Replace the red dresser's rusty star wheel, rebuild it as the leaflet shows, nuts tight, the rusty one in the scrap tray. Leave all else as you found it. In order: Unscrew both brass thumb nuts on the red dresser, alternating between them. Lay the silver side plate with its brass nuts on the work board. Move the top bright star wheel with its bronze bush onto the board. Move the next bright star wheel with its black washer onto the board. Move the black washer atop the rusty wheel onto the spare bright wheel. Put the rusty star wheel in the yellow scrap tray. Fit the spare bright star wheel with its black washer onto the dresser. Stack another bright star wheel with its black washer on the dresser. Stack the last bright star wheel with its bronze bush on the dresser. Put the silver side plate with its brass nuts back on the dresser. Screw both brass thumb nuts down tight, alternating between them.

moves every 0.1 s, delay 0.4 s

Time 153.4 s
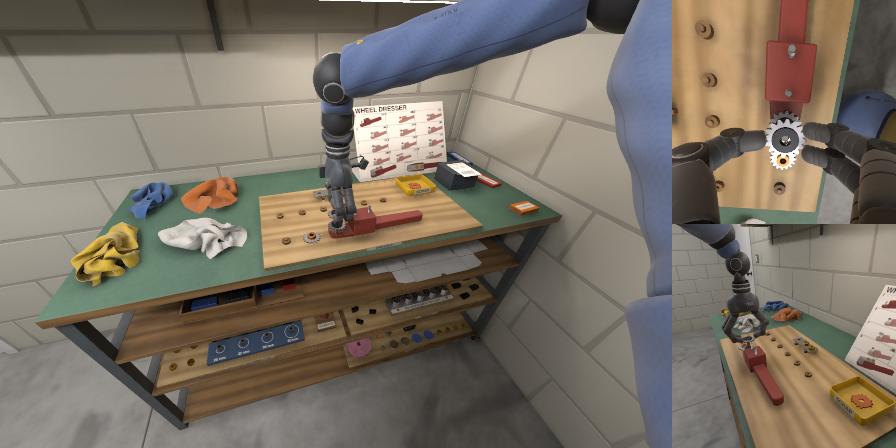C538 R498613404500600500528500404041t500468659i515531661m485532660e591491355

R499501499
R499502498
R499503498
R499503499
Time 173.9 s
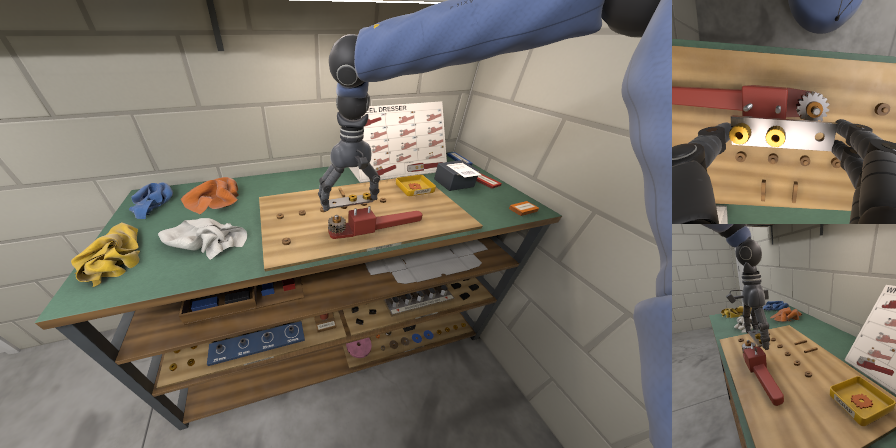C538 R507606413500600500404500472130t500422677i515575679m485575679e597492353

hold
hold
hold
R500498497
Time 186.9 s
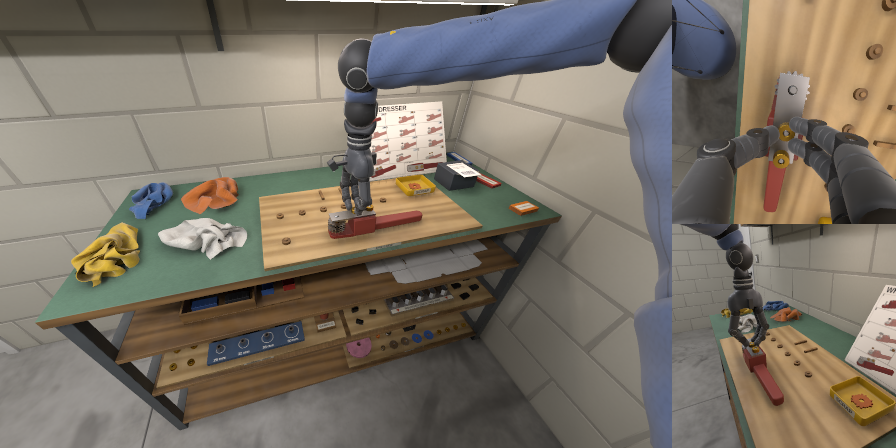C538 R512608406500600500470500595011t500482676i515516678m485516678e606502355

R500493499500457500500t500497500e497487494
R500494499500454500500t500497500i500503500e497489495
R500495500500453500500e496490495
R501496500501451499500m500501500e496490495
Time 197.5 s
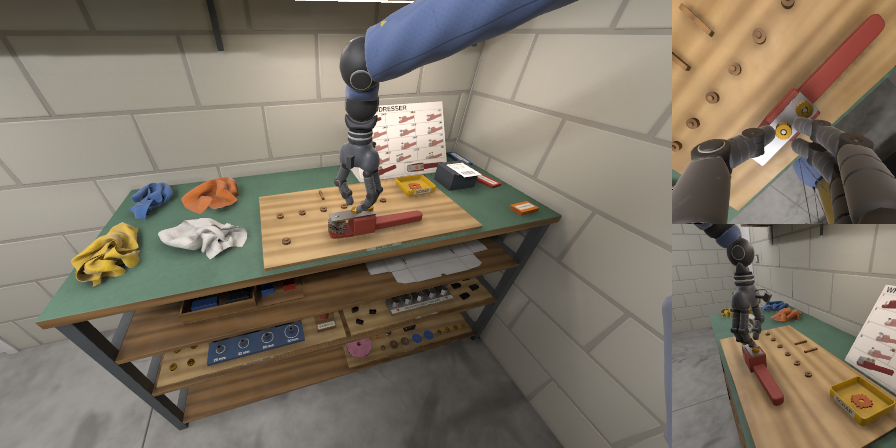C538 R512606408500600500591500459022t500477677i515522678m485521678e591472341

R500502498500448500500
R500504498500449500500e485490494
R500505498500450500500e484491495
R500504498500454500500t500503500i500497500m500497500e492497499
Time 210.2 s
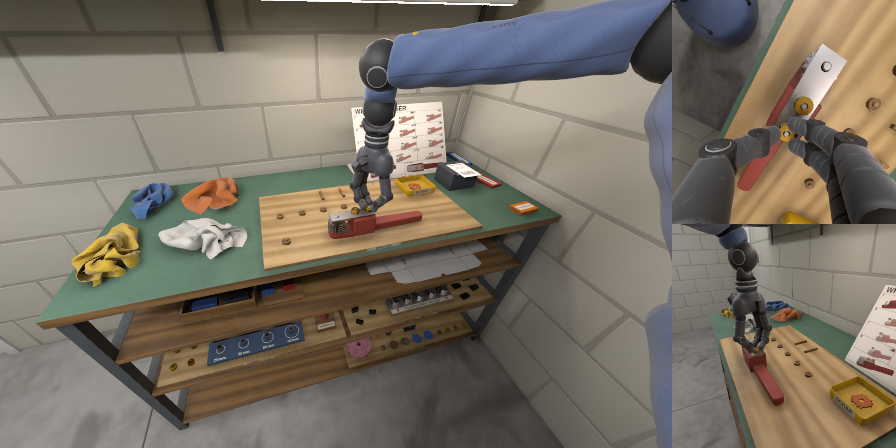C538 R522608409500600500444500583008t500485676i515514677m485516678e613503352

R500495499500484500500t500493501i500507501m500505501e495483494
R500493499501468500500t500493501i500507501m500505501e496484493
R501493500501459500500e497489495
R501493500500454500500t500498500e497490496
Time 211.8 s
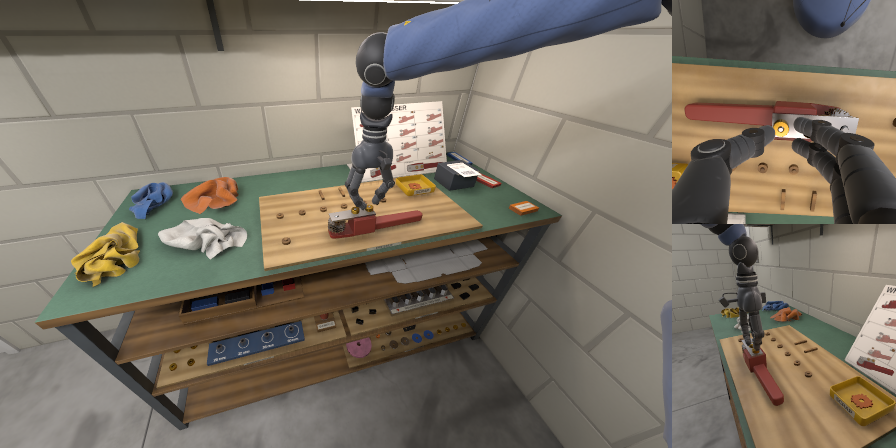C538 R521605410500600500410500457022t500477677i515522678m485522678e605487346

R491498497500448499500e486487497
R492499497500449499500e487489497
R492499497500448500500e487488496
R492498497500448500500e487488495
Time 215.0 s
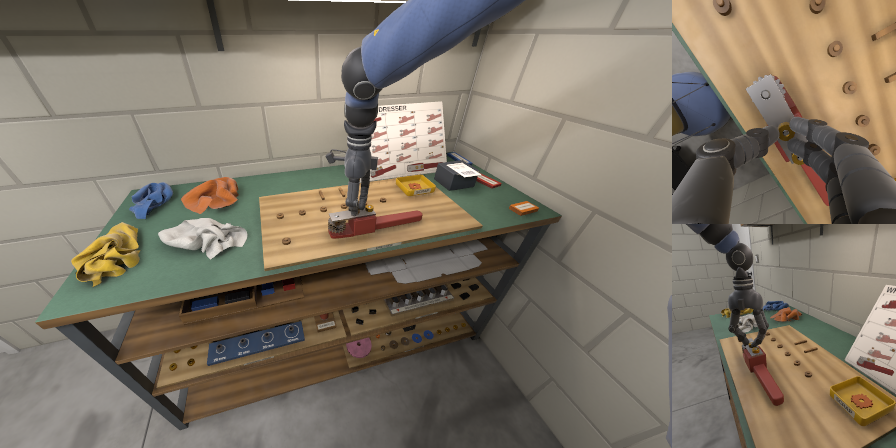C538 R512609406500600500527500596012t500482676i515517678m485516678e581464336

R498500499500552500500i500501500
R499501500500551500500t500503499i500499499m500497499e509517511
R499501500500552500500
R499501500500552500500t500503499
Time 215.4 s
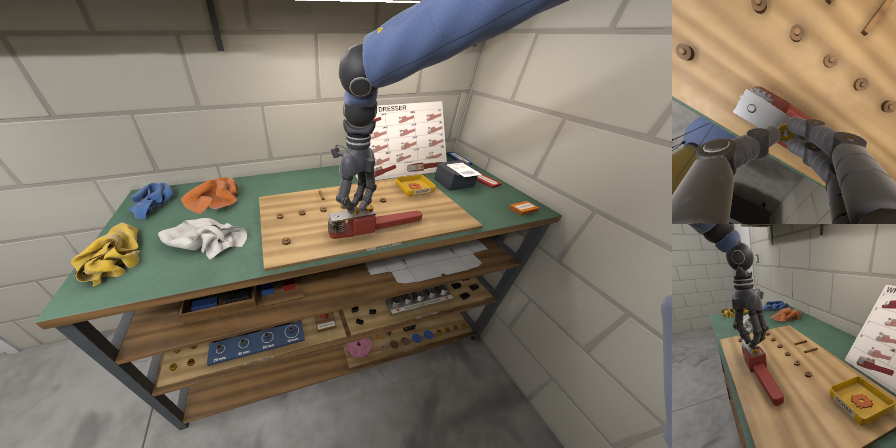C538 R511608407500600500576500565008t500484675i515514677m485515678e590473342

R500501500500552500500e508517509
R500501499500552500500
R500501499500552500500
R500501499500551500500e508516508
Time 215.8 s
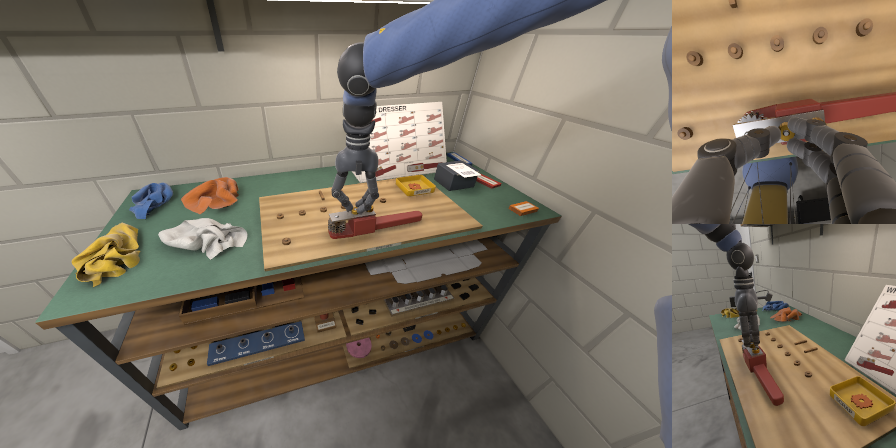C538 R511609407500600500600500496008t500485675i515514677m485515677e595479346

R500501499500552500500
R500501499500551500500e507515508
R500501499500551500500
R500501498500549500500e507514506
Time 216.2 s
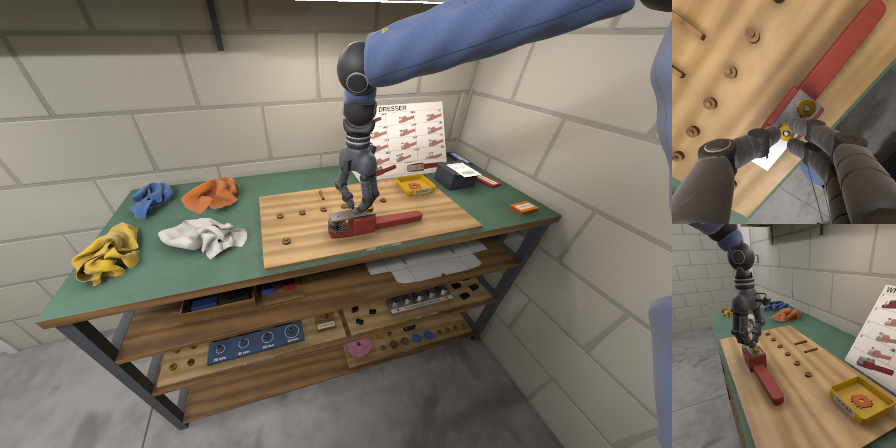C538 R511608408500600500569500428008t500485676i515514677m485515677e598486349

R500501498500549500500
R500501498500549500500
R500501498500549501500e506514506
R500501498500549501500
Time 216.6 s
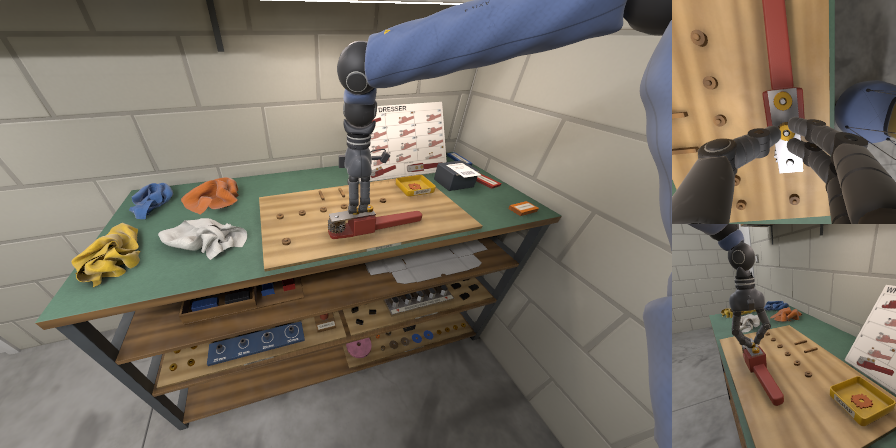C538 R512609408500600500502500400008t500485676i515514677m485515677e601491351

R500501498500550500500
R500501498500550500500e504513505
R499501498500550500500
R499501498500549500500
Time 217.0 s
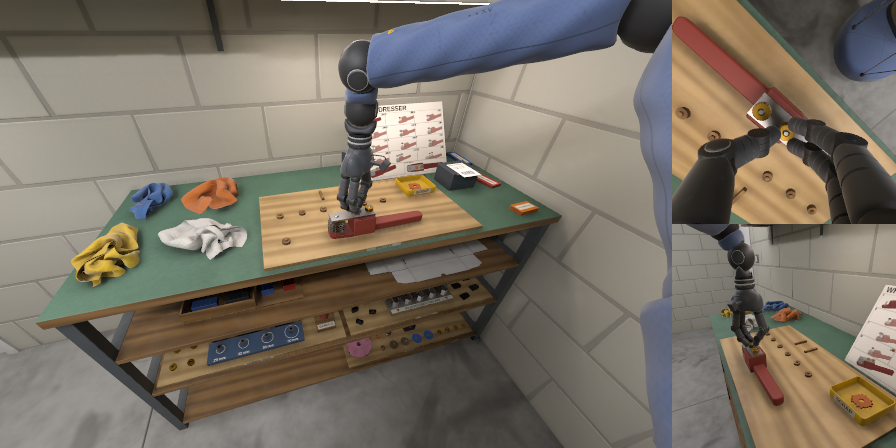C538 R512609408500600500436500423007t500485676i515514677m485515677e604496353

R499501498500549500500e504512505
R499502498500550500500
R499501498500549500500e503508503
R499501498500548501500e500497498
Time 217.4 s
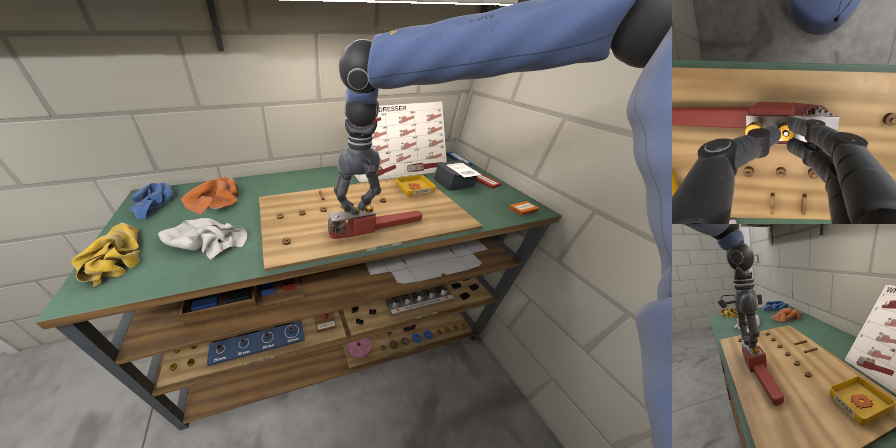C538 R512608407500600500401500485007t500485676i515514677m485515677e606500355

R499501498500547500500e499496498
R499501498500547500500
R499502498500547500500e503511504
R499501498500543500500t500502500i500499500m500498500
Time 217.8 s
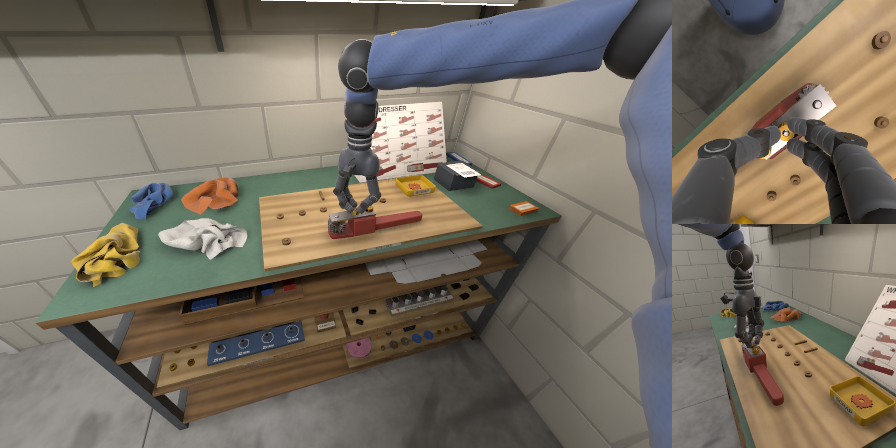C538 R512609407500600500416500554007t500484676i515514677m485515677e607504356

R499499498500526500500t500501500i500499500m500499500e500500500
R500497499500504500500t500499500i500501500m500501500e498488495
R500495499500480500500t500497500i500503500m500503500e496482493
R500494499500465500500t500496500i500504500m500504500e497485493
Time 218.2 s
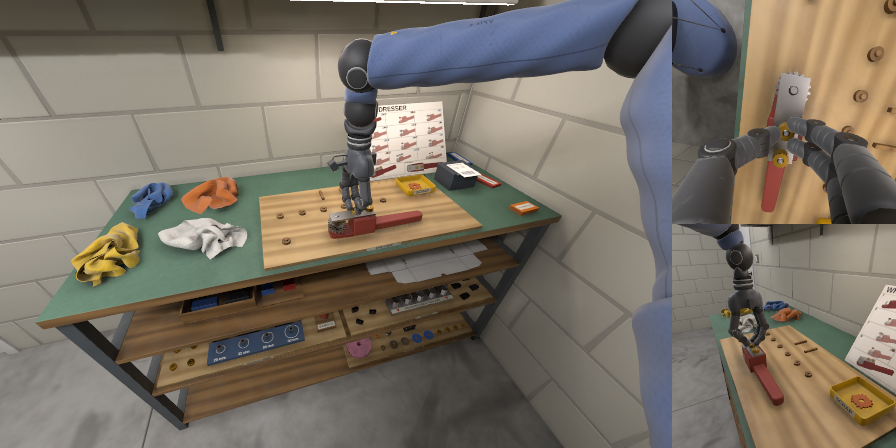C538 R512608406500600500469500595007t500485676i515514677m485515677e607504356

R500493499500457500500t500495500i500504500m500504500e498488494
R501494499500454500500t500496500i500504500m500504500e498490495
R500494500500453500500i500503501e497490496
R501496500500452499500t500498501e497491496
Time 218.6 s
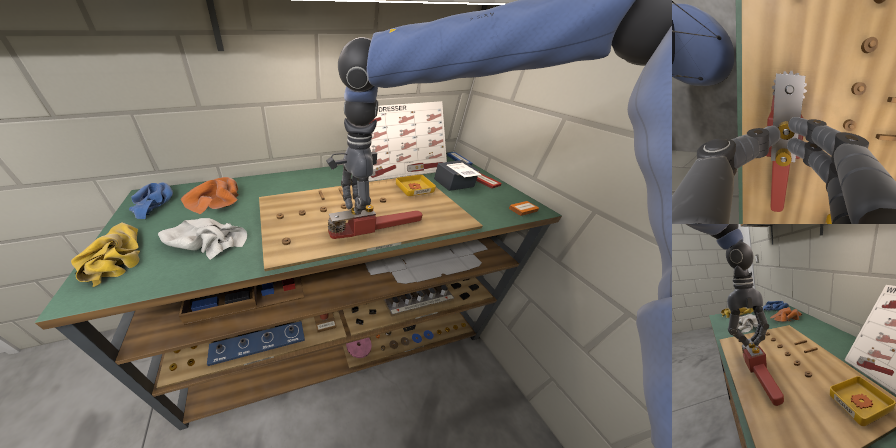C538 R512608406500600500463500593011t500483676i515516677m485516677e605500354

R501497501501452499500e497491496
R503498501500452500500i500501500
R503499501500452500500e498491495
R504499501500452499500
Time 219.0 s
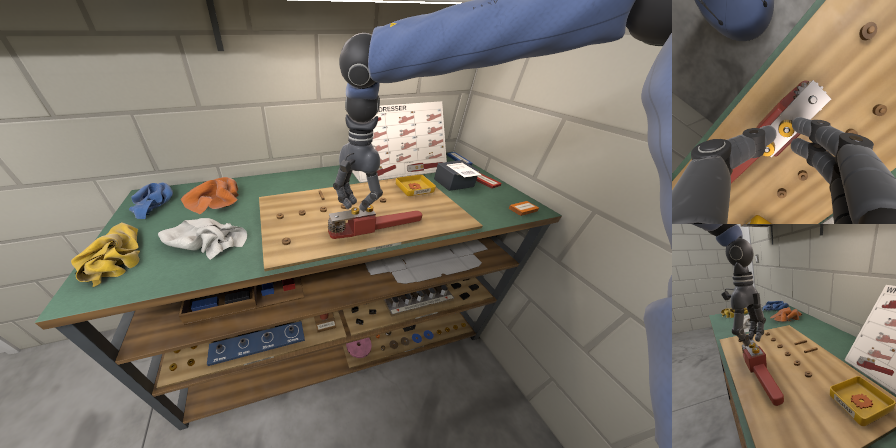C538 R512606407500600500413500549020t500478676i515520677m485521678e604494352

R503498501500454499500e500497498
R503498501500456500500
R504499502500456500500
R504499502500455500500e497492496
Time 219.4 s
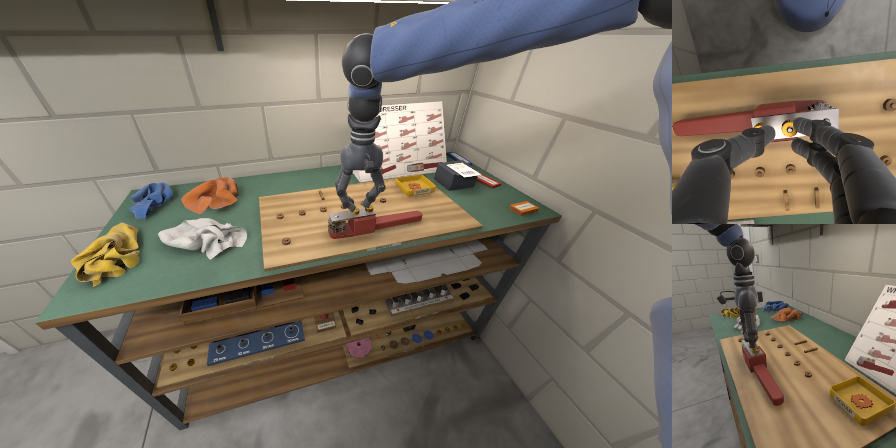C538 R514606407500600500402500480022t500477677i515521678m485521678e603489349

R504499501500453499500e496489494
R504497501501452499500e496489494
R504498501501453500500e497490494
R505498501500452500500e496490494
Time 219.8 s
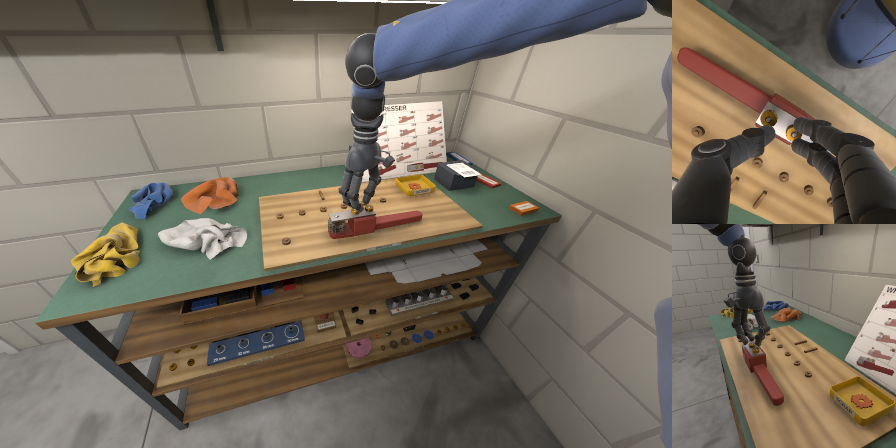C538 R516606409500600500435500424022t500477677i515521678m485521678e603487348

R505499500500451499500e495490494
R504498500500451500500e494489494
R504498500500450500500e493489494
R504499500500450500500e493489494
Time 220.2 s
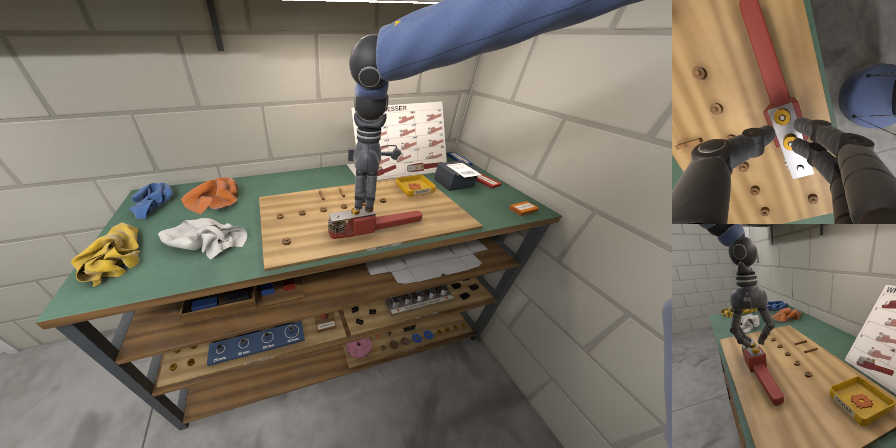C538 R518606410500600500500500400022t500477677i515521678m485521678e601482345

R503499499501450500500
R502498499501450500500
R501498498500450499500e488488494
R500498498500449499500
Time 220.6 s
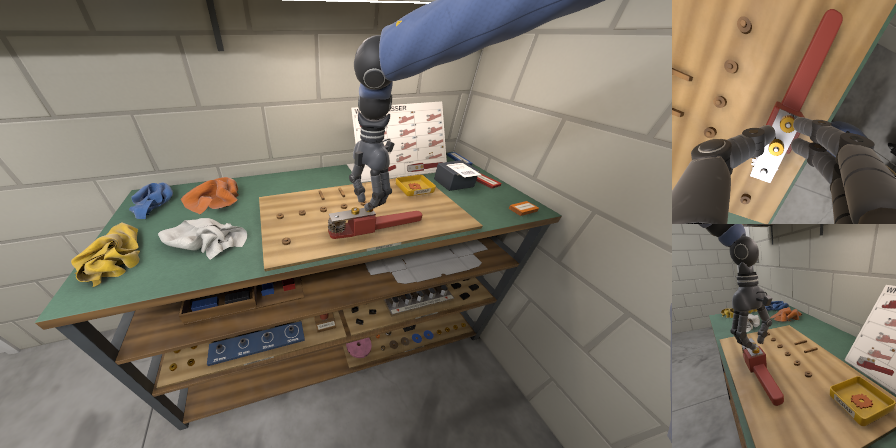C538 R521606410500600499574500433022t500477677i515521678m485521678e597475341

R499498498500449500500e487487493
R500499498500449500500
R501502498500450500500
R500504498500452500500e495500501
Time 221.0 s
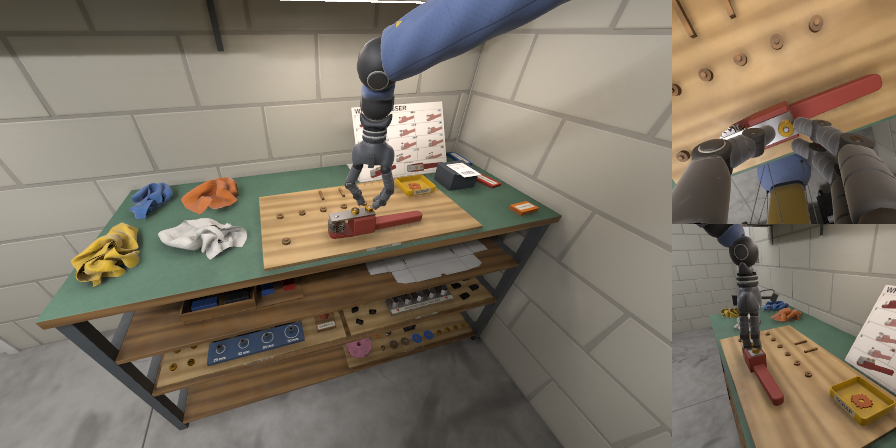C538 R521606410500600500600500491022t500477677i515521678m485521678e594470338

R500505498500452500500e501505504
R501506498501452500500t500501500e503507506
R500504499501464500500t500506500i500496501m500496501e504507506
R499501498500484499500e506509507
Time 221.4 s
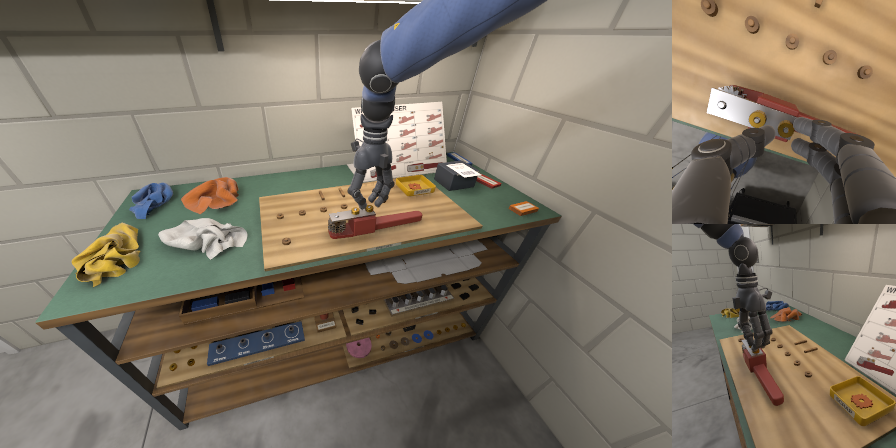C538 R522607410500600500573500568022t500477677i515521678m485521678e588465335

R499499499500496499500t500506500i500495500m500496500
Rt500500499i500494500m500494500
Ri500493499m500499499
Rt500505498i500498499m500498499
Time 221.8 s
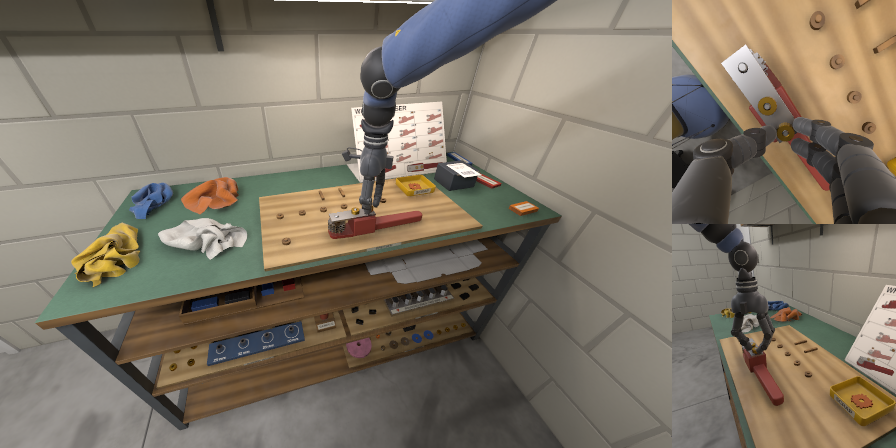C538 R522609409500600500532500595017t500480677i515520678m485520678e589466336

R499499498t500509497i500497498m500497498
Rt500512496i500495497m500494498
Rt500509497i500495498m500495498
Rt500507498
Rt500506499i500496499m500497499
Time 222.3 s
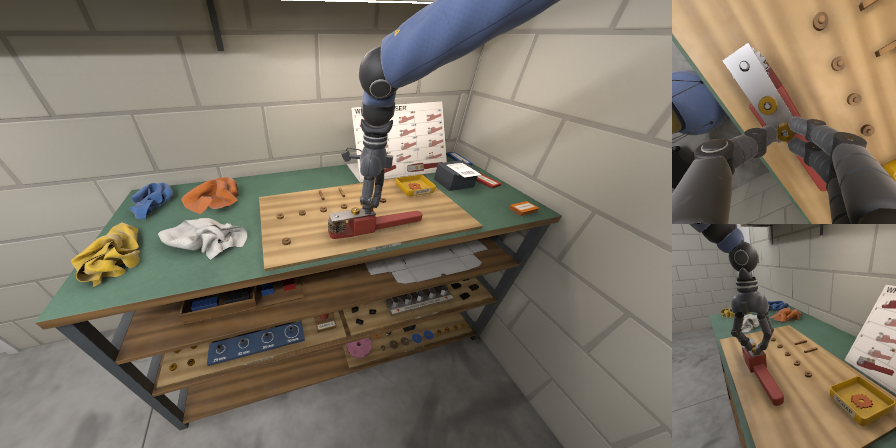C538 R522609409500600500531500595013t500481677i515517678m485517678e590467337

hold
Rt500506498
R499499499500513500500e518520512
R498500500500532501500i500495498e540547525
R500501501500545501500m500496499e539551526
R500501501500550500500t500503499i500497499
R498501500500551500500i500499499
R498501500500550500500
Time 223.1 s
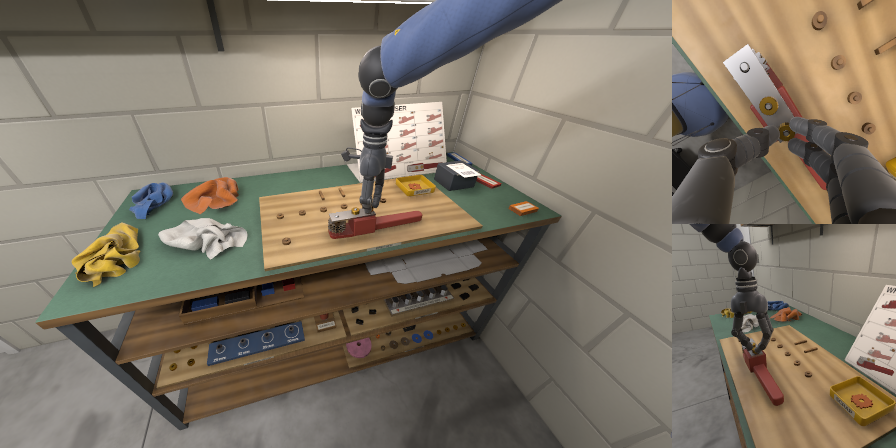C538 R522609410500600500544500590009t500484676i515516678m485517678e599476341

R499501500500550500500
R499501500500550500500e505514508
R500501500500550500500
R500501500500549500500
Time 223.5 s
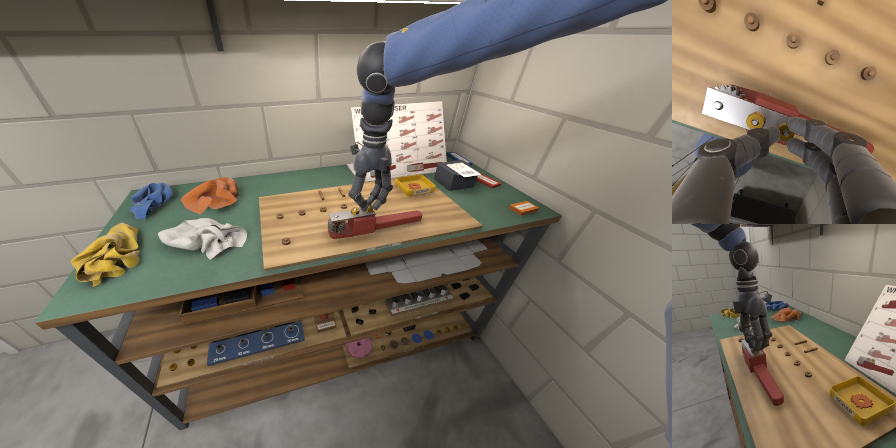C538 R521609410500600500588500547009t500484676i515514677m485515678e604484345

R500501500500547500500e502509504
R500501500500545500500e500504502
R500501499500546500500
R501501499500548500500e505513506
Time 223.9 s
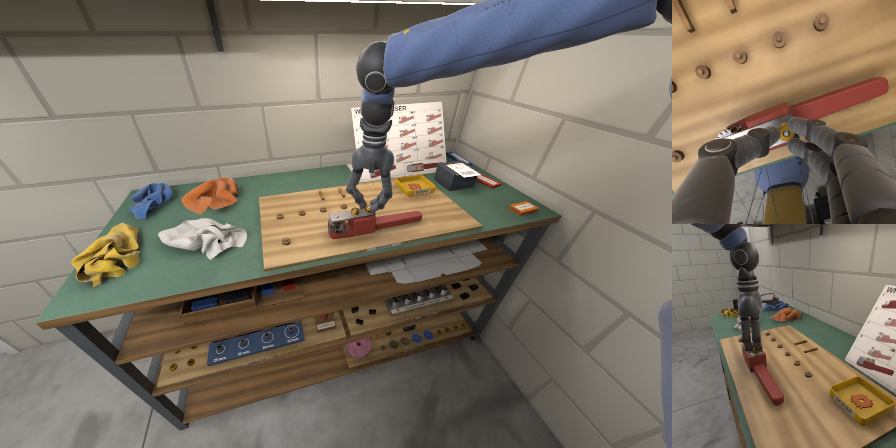C538 R521609410500600500597500477009t500484676i515514677m485516678e607490348

R501501499500550500500
R500501499500551500500e505514506
R500501499500550500500
R500501498500550500500e505513505
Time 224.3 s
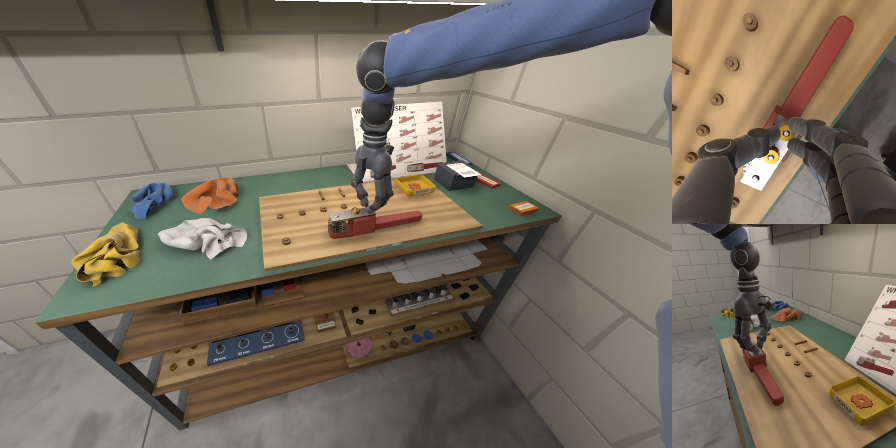C538 R522609411500600500561500421009t500484676i515514677m485516678e609493349

R501501498500549500500
R500501498500550500500e505513504
R500501498500550500500t500504499i500500501
R500501498500550500500e504511504
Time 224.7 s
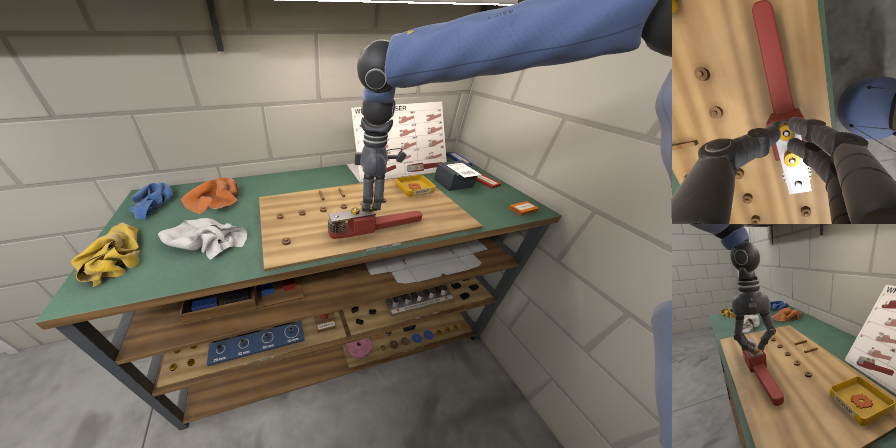C538 R522609411500600500492500400009t500484676i515514677m485516678e611498351

R500501498500550501500
R499501497500549500500
R499502498500547500500i500498499e501505502
R499501498500545500500e498493498
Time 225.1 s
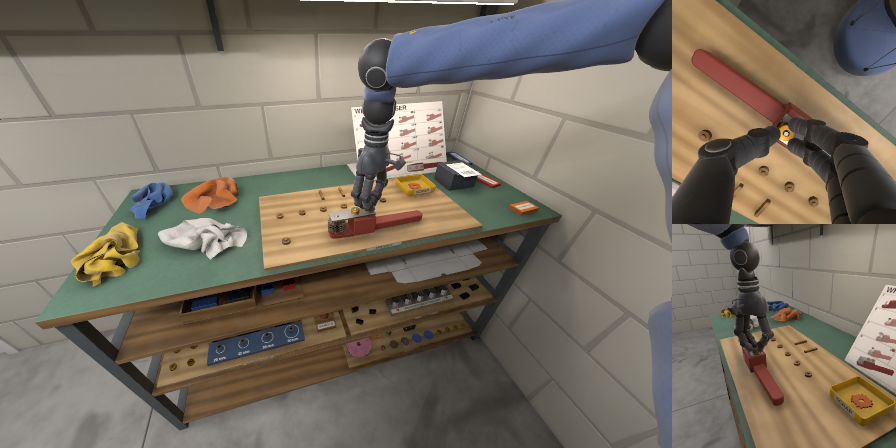C538 R523608411500600500428500431009t500484676i515514677m485516678e613502352

R499501498500546500500e499497499
R498501498500549500500
R498501498500548501500e504512504
R498502498500547501500e501502501
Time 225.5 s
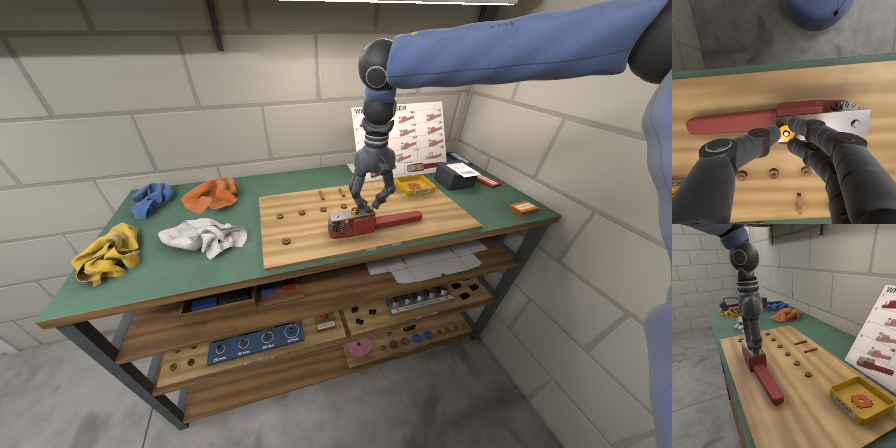C538 R523609410500600500400500495008t500484676i515515677m485515678e614505353

R498501498500545500500e498494498
R498501499500546500500
R498501499500548500500e502508503
R498501499501538500500t500502499i500499500m500499500
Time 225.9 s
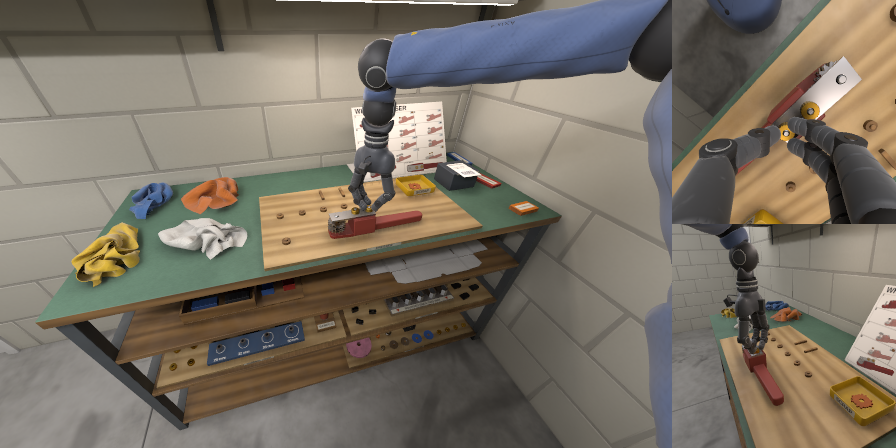C538 R523609410500600500420500560008t500484676i515514677m485515678e614505353

R499499499501519500500t500501500i500501500m500501500e499497499
R499496499500497500500t500498500i500502500m500502500e496485494
R500495499500476500500t500497500i500503500m500503500e495482493
R500493499500463500500t500496500i500504500m500504500e497486494
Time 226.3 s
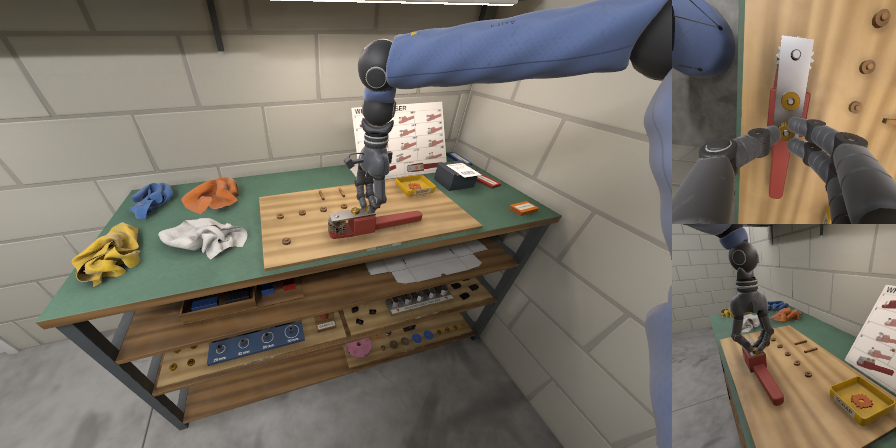C538 R522609409500600500476500597008t500484676i515514677m485515678e614504353

R501493500500457500500t500495500i500504500m500504500e498490495
R500493500500453500500t500496500i500503501e497490495
R499495499500451500500i500503501e496490496
R498496499501451500500e495490497
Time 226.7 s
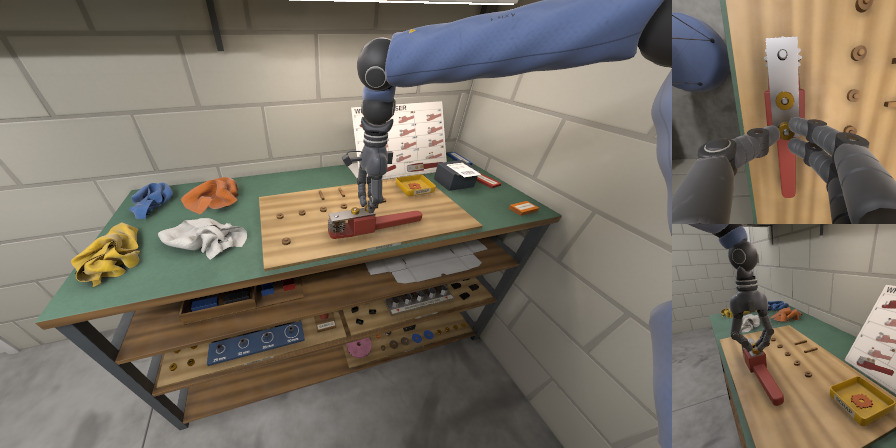C538 R522608409500600500476500597011t500483677i515516677m485517678e612499351

R498498499500451499500e493491498
R496498499500450499500m500501500
R495498499500450500500
R495499499500452500500
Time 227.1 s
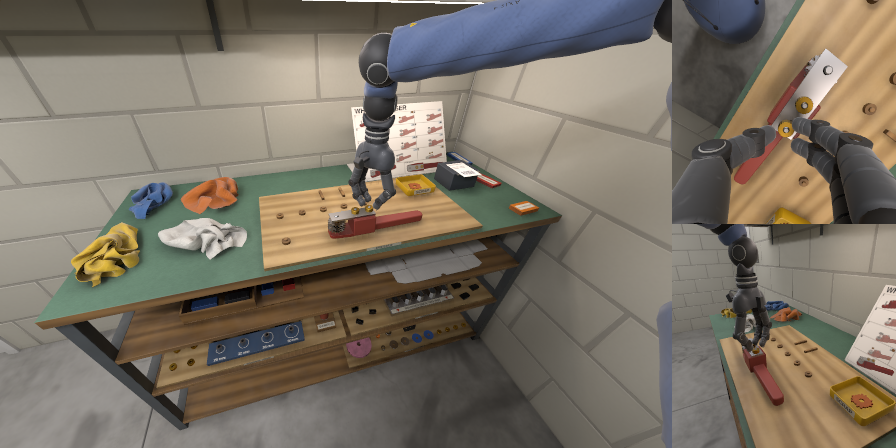C538 R522606409500600500415500553021t500478677i515520678m485521678e610492348

R495499499500454500500
R494499499501455499500
R492498498501452499500
R491498498500449500500e488489498
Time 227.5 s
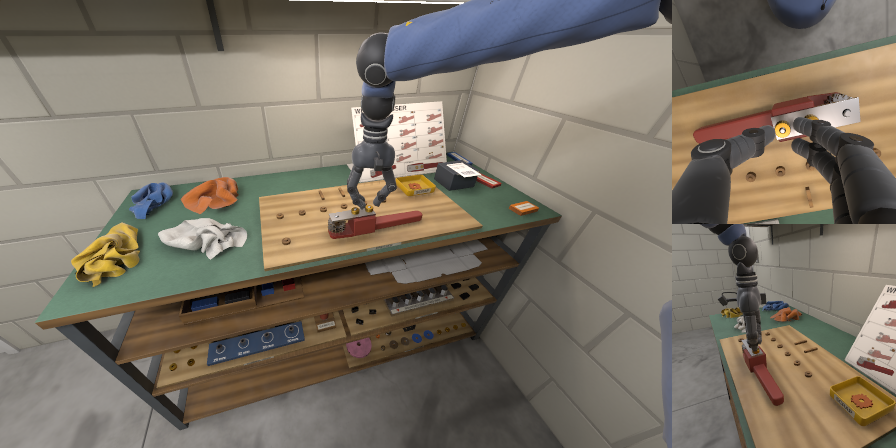C538 R521605409500600500401500483021t500477677i515521678m485521678e607489347

R492498498500449500500e487487496
R491498497500449500500e487488497
R491498497500448500500e487489497
R492499497500448500500e487489497
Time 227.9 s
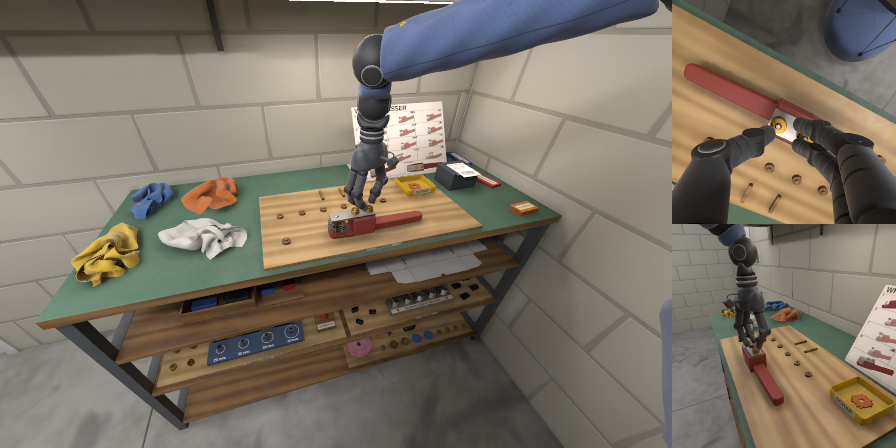C538 R519606409500600500436500423022t500477677i515521678m485522678e603485346

R492499497501449500500e487488496
R492498497501448500500e486488495
R492498496500448500500e485488495
R494498496500448500500
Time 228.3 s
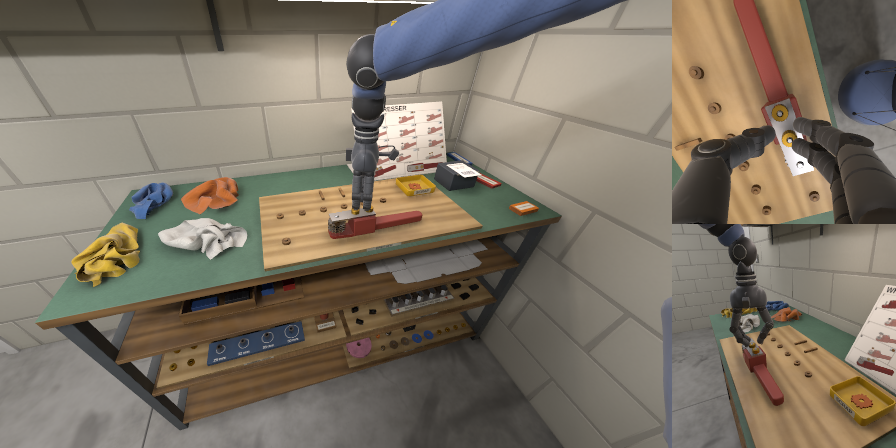C538 R515606409500600499507499400022t500477677i515521678m485522678e597479344

R495498497501448499500
R496499497501448500500e485487494
R496498497500448500500
R497499497500448500500
